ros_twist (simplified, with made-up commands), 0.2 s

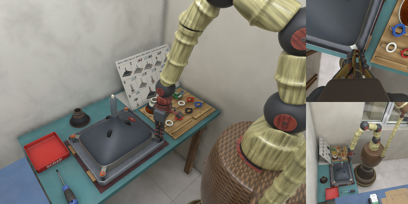R 450 15 68, 1 0 -100, 18 -98 0, 7. Base. Camera 81 609 834, 45 -63 -63, -79 -61 5

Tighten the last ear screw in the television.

twist: {linear: {x: -0.001, y: 0.011, z: 0.000}, angular: {x: 0.02, y: 0.00, z: -2.18}}
gripper: {position: 0.000}
cmd_vel: {linear: {x: 0.000, y: 0.000}, angular: {z: 0.00}}
